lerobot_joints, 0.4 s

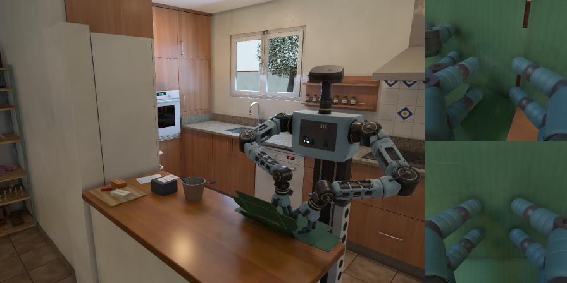R joints 74 15 -102 90 74 -74 -12, 415 -3 958, 0 0 -100, 0 100 0, 30, tips 18 -23 131, 19 23 131, -19 23 131, -19 -22 131. L joints 45 47 -67 101 79 -64 -46, 439 104 976, 0 -47 -88, 0 88 -47, 30, tips 19 23 131, 19 -22 131, -19 -22 131, -19 23 131. Torso joints 863. Base. Camera 1491 661 1627, -67 -70 -23, -72 69 -1
{"right_j1.pos": 73.9, "right_j2.pos": 15.3, "right_j3.pos": -102.2, "right_j4.pos": 89.6, "right_j5.pos": 73.9, "right_j6.pos": -74.1, "right_j7.pos": -11.8, "right_grip.pos": 26, "right_thumb_x.pos": 18.3, "right_thumb_y.pos": -22.7, "right_thumb_z.pos": 131.3, "right_index_x.pos": 18.6, "right_index_y.pos": 23.1, "right_index_z.pos": 131.1, "right_middle_x.pos": -18.6, "right_middle_y.pos": 23.5, "right_middle_z.pos": 131.0, "right_ring_x.pos": -18.6, "right_ring_y.pos": -22.5, "right_ring_z.pos": 131.1, "left_j1.pos": 45.1, "left_j2.pos": 47.3, "left_j3.pos": -66.6, "left_j4.pos": 101.4, "left_j5.pos": 79.2, "left_j6.pos": -63.9, "left_j7.pos": -45.9, "left_grip.pos": 27, "left_thumb_x.pos": 18.5, "left_thumb_y.pos": 23.4, "left_thumb_z.pos": 131.3, "left_index_x.pos": 18.6, "left_index_y.pos": -22.4, "left_index_z.pos": 131.2, "left_middle_x.pos": -18.6, "left_middle_y.pos": -21.9, "left_middle_z.pos": 131.0, "left_ring_x.pos": -18.6, "left_ring_y.pos": 22.9, "left_ring_z.pos": 131.3, "t1.pos": 862.8, "forward.pos": 0.0, "left.pos": 0.0, "turn_left.pos": 0.0}

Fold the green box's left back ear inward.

{"right_j1.pos": 73.2, "right_j2.pos": 15.2, "right_j3.pos": -102.7, "right_j4.pos": 89.1, "right_j5.pos": 73.3, "right_j6.pos": -73.2, "right_j7.pos": -11.9, "right_grip.pos": 27, "right_thumb_x.pos": 18.3, "right_thumb_y.pos": -23.1, "right_thumb_z.pos": 131.8, "right_index_x.pos": 18.6, "right_index_y.pos": 23.4, "right_index_z.pos": 131.4, "right_middle_x.pos": -18.6, "right_middle_y.pos": 24.0, "right_middle_z.pos": 131.0, "right_ring_x.pos": -18.6, "right_ring_y.pos": -20.7, "right_ring_z.pos": 131.0, "left_j1.pos": 43.5, "left_j2.pos": 52.3, "left_j3.pos": -65.0, "left_j4.pos": 103.0, "left_j5.pos": 82.1, "left_j6.pos": -63.3, "left_j7.pos": -49.7, "left_grip.pos": 27, "left_thumb_x.pos": 18.3, "left_thumb_y.pos": 23.9, "left_thumb_z.pos": 131.3, "left_index_x.pos": 18.6, "left_index_y.pos": -23.1, "left_index_z.pos": 131.3, "left_middle_x.pos": -18.6, "left_middle_y.pos": -23.2, "left_middle_z.pos": 131.3, "left_ring_x.pos": -18.6, "left_ring_y.pos": 23.2, "left_ring_z.pos": 131.3, "t1.pos": 862.1, "forward.pos": -0.1, "left.pos": 0.1, "turn_left.pos": 0.0}
